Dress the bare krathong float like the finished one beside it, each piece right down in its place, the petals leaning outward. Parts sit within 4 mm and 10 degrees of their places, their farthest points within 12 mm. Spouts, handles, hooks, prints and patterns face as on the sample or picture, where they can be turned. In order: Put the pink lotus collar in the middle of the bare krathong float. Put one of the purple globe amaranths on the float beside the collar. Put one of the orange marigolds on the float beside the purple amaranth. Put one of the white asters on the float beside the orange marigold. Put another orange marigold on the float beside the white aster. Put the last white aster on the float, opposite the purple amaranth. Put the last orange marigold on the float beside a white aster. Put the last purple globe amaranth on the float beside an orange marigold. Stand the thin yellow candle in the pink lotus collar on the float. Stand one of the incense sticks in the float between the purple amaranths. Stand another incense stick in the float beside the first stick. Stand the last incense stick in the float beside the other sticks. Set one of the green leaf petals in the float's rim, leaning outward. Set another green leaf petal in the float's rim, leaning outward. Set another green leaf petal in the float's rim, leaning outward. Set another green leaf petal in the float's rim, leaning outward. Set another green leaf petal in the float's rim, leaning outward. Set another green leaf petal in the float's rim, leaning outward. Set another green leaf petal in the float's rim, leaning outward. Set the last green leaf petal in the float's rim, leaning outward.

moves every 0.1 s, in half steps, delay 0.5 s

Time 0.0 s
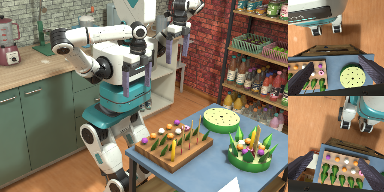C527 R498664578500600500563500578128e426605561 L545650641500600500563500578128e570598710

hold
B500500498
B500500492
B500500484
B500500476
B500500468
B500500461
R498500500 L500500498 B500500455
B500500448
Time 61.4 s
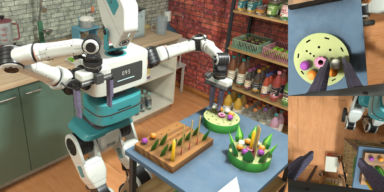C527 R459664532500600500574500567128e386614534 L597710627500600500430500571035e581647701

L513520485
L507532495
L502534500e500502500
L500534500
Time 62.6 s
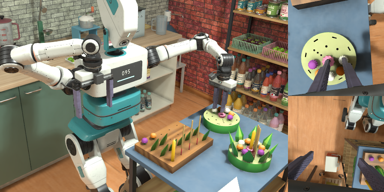C527 R459664532500600500574500567128e386614534 L601710623500600500430500571035e583645696

L455454468
L429464451500492500500
L408476437500480500500e506456448
L399488433500460500500e504448436
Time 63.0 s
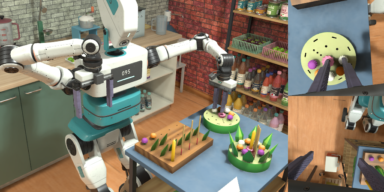C527 R459664532500600500574500567128e386614534 L601707623499600500430500571035e583644696

L396492431500438500500
L396498431500424502500
L394502431498418502500
L394504429498418500500e479446406
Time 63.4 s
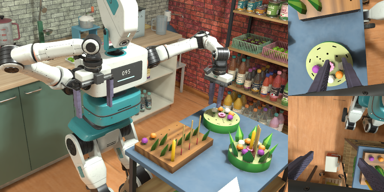C527 R459664532500600500574500567128e386614534 L586699613500600500425500566035e584637688

L396504429498418500500e468444400
L396506429498420502500e460450400
L396510429498428502500e451458400
L396514431498448500500e445470399
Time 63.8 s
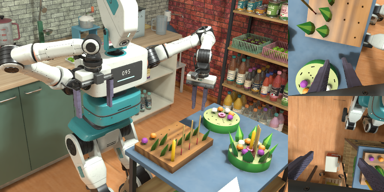C527 R459664532500600500574500567128e386614534 L566698600501600501403500526035e583626670

L399518433498470500500e443482401
L413528440
L433534452496496503500
L459532469
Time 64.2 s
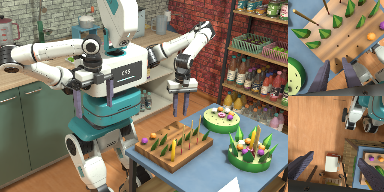C527 R459664532500600500574500567128e386614534 L543700585500600501406501466035e574615646

L481526485
L495514495
hold
L502500500500500500500
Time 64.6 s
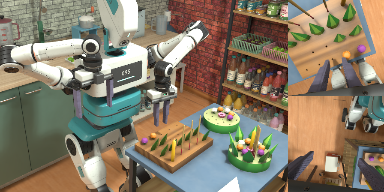C527 R459664532500600500574500567128e386614534 L522705572501600501414501448035e563613627

hold
L500502500
L500508500
L500516500
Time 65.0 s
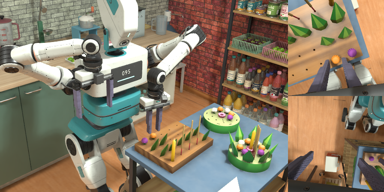C527 R459664532500600500574500567128e386614534 L518709569500600500415500448035e562615624

L502526500
L500534500
L498530500
L500520500
hold
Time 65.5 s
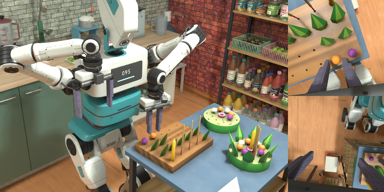C527 R459664532500600500574500567128e386614534 L518710569500600500415500448035e562615623

L500502500
L500500500
hold
L500500500500500500497
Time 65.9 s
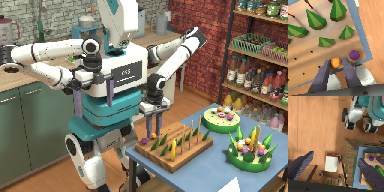C527 R459664532500600500574500567128e386614534 L518717569500600500415500448035e562618621

L500500500500500500496
hold
L500500500500500500497
hold
L500500500500500500497
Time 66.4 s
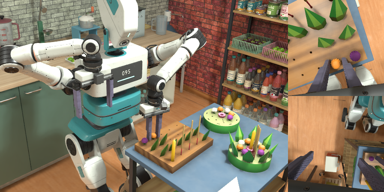C527 R459664532500600500574500567128e386614534 L518717569500600500415500448035e562618621

L500496500
L500482500
L500464500
L502450502
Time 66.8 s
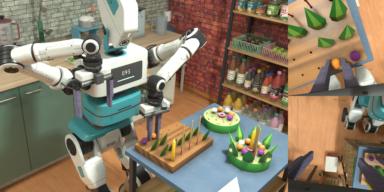C527 R459664532500600500574500567128e386614534 L518717569500600500415500448028e562618621

L507442505
L528442519500502500500
L554448536500508500500
L580460553500518500500e546496587
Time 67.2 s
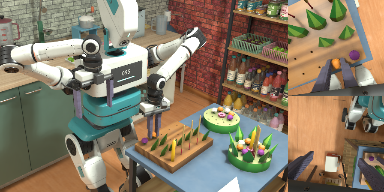C527 R459664532500600500574500567128e386614534 L518713569500600500415500448025e562616623

L599474566502530500500e555510599
L606484571502540500500e558528605
L608490570502546500500e552538606
L608496572502548500500e541544604
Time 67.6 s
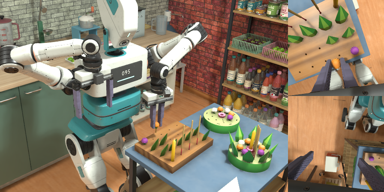C527 R459664532500600500574500567128e386614534 L525701573500600499413500450025e566613633

L606498573502548498500e531546602
L606500573502548498500e522550598
L608504572502546498500e513550593
L610508572502538500500
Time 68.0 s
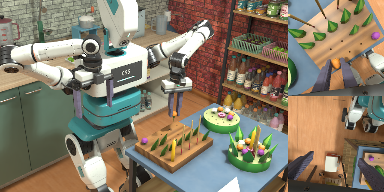C527 R459664532500600500574500567128e386614534 L547696588499600499403499476025e578618656

L606512571502530500500
L592524561502518498500
L575532548
L547532529
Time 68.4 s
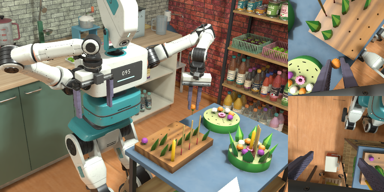C527 R459664532500600500574500567128e386614534 L574696606499600499401500516025e584629678

L521528514
L507516505
L502506500
hold
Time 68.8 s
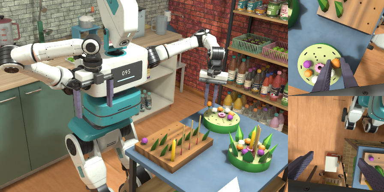C527 R459664532500600500574500567128e386614534 L592702618499600499404499526025e583640692

hold
L500508500
L500518500
L500520500
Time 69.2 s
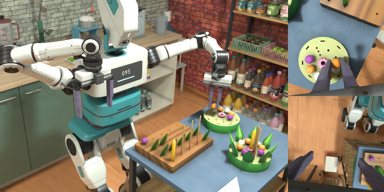C527 R459664532500600500574500567128e386614534 L593705619500600500404500526025e583642693

L500516500e500500500
L500514500e498496502
L500512500
L500508500
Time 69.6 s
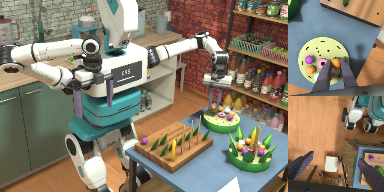C527 R459664532500600500574500567128e386614534 L593707619500600500404500526025e584642693

hold
hold
hold
L500502500500500500510
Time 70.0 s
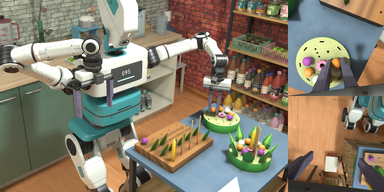C527 R459664532500600500574500567128e386614534 L593710619500600500404500526025e584642693

hold
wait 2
L500488500
L502466500
L508456498
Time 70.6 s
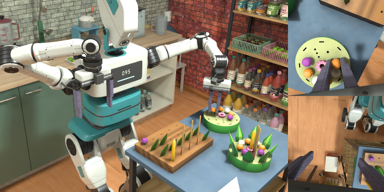C527 R459664532500600500574500567128e386614534 L593710619500600500404500526034e584642693

L516464497
L521482494
L525502493
L519518494
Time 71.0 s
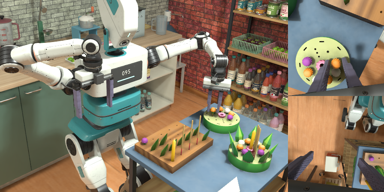C527 R459664532500600500574500567128e386614534 L594707619500600500404500526035e583641693

L508530498
L502534500
L500534502
L500526502
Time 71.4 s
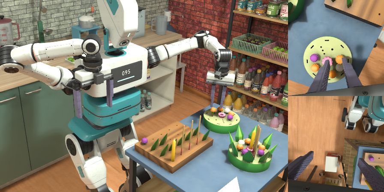C527 R459664532500600500574500567128e386614534 L598703618500600500404500526035e584640691

L498516500
L500508500
L500508500
hold
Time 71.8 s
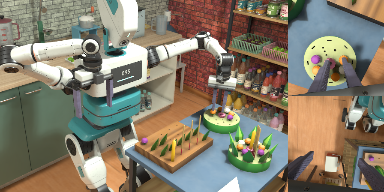C527 R459664532500600500574500567128e386614534 L599709617500600500404500526035e584642691

hold
L500494500
L498476500
L481460487500502500500
L455452470500506500500e500468478
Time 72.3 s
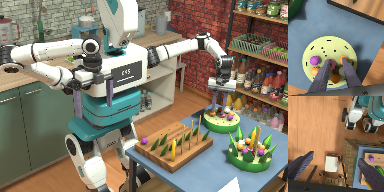C527 R459664532500600500574500567128e386614534 L599710617500600500404500526035e585642691

L429460451500516500500e500460461
L406474437500530500500e503460444
L392486430500544500500e503460432
L390492428500554500500
L389498426500558502500
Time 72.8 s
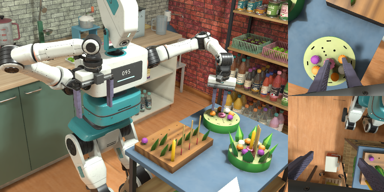C527 R459664532500600500574500567128e386614534 L596704616500600500404500528035e584638689

L387500427498560502500
L387502427498560502500e484476397
L387506427498560502500e474478391
L389508426498560502500e468488390
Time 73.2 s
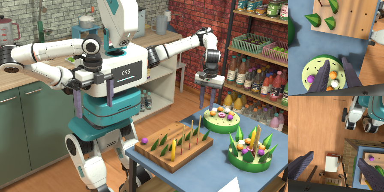C527 R459664532500600500574500567128e386614534 L572698600501600500418500557035e585629673

L389508426498560502500e459496388
L389512426498554502500e449500388
L389516426498544500500
L399524433498532500500
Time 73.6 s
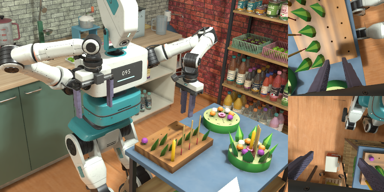C527 R459664532500600500574500567128e386614534 L550699586501600501446500584035e581624650

L415532442498518502500
L441534459498508502500
L469530478
L490522492
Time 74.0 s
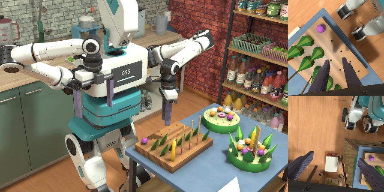C527 R459664532500600500574500567128e386614534 L526701570500600501486499599035e569623625

hold
hold
L502502498
L500506498
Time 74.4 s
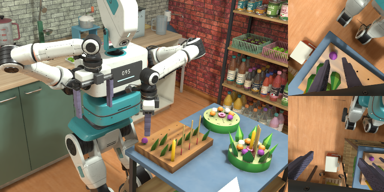C527 R459664532500600500574500567128e386614534 L509707559500600501498499600035e560628612

L500514500
L500526500
L500534500
L500528500
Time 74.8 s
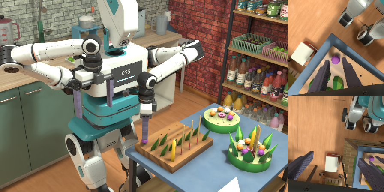C527 R459664532500600500574500567128e386614534 L508709559500600500498500600035e560628612

L500520500
L500510500
hold
hold
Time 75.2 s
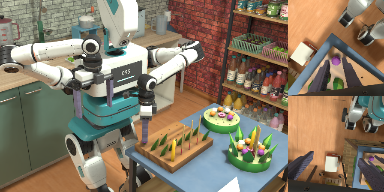C527 R459664532500600500574500567128e386614534 L508715559500600500498500600035e560631610

L500500500500498500497
L500500500500498500496
hold
hold
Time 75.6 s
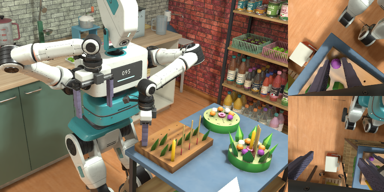C527 R459664532500600500574500567128e386614534 L508718559500600500498500600035e560632610

hold
L500498500500502500497
hold
L500500500500500500497
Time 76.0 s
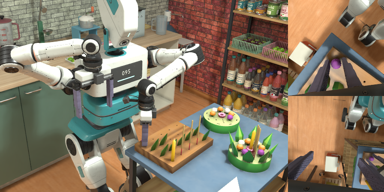C527 R459664532500600500574500567128e386614534 L508718559500600500497500600031e560632610

L500498500
L500484500e497486505
L500466500
L502450500
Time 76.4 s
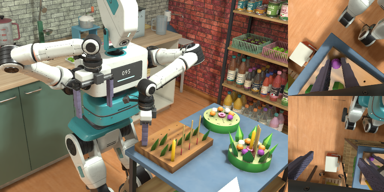C527 R459664532500600500574500567128e386614534 L508717559500600500498500600028e560632610

L507442503
L528442517
L555450532500504500500
L581462549500514500500
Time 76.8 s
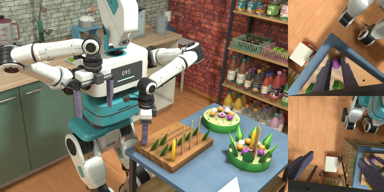C527 R459664532500600500574500567128e386614534 L508714559500600500498500600025e560629611

L600474560500522500500e565498589
L607484564502530500500e564508595
L609490566502538500500e558520596
L611494564502542500500e550528598
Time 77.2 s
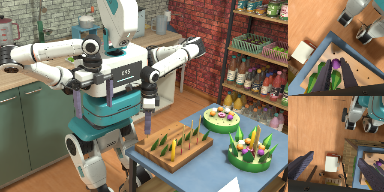C527 R459664532500600500574500567128e386614534 L515701562500600500499500600025e564625618

L611496564502542500500e542532598
L609498566502542498500e534534597
L609500566502544498500e523530593
L611502564502542500500
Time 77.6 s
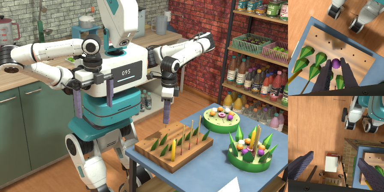C527 R459664532500600500574500567128e386614534 L538697576499600499521501598025e579627639

L611504564502538498500
L609510564502530498500
L606514562502520498500
L595522554502510498500e496522552
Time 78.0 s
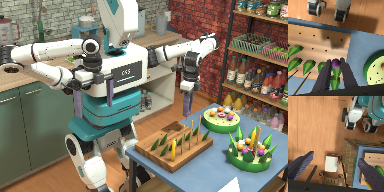C527 R459664532500600500574500567128e386614534 L562696590499600499552501586025e587634662

L576530544e495516538
L546532525
L520528510
L507514503
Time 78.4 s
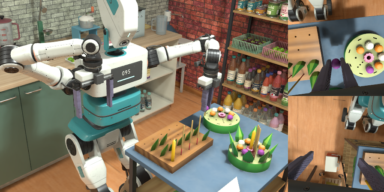C527 R459664532500600500574500567128e386614534 L586698604499600500570501571025e588642679

L502504500500500500500
hold
hold
L498510500
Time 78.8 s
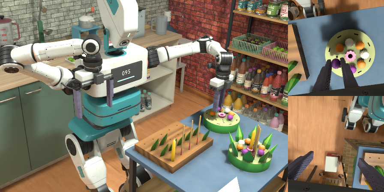C527 R459664532500600500574500567128e386614534 L597704611500600500571500570025e587645684

L498518500
L500520500
L500518500
L500516500
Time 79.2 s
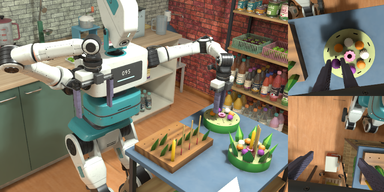C527 R459664532500600500574500567128e386614534 L597705611500600500571500570025e587645684

L500512500
L500508500
hold
hold
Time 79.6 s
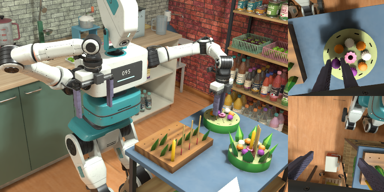C527 R459664532500600500574500567128e386614534 L597709611500600500571500570026e587647685

hold
L500500500500500500510
hold
hold
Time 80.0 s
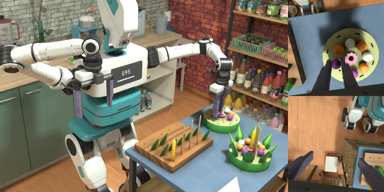C527 R459664532500600500574500567128e386614534 L597710611500600500571500570025e587647685

hold
L500488500
L500466500
L503458505
L511464512
L518480517
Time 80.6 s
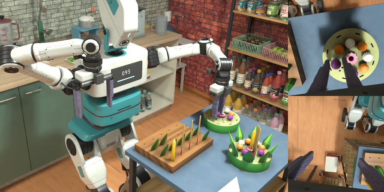C527 R459664532500600500574500567128e386614534 L597710611500600500571500570035e587647685

L518502517
L515520513
L507532507
L500534502
